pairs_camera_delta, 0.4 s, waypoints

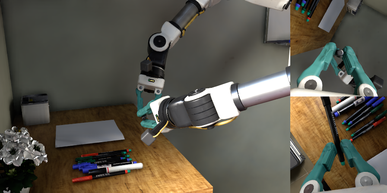R 1 35 884, -20 94 -26, -98 -21 0, 7. L 0 52 782, -59 15 79, -36 -93 -9, 10. Camera 389, -2 -97 -26

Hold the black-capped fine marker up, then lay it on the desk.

R: position x=+0 y=+0 z=+1 rotation rx=+0.2 ry=+0.0 rz=-0.1 grip=-7 | L: position x=+0 y=+0 z=-2 rotation rx=+0.5 ry=-0.2 rz=+0.0 grip=+24
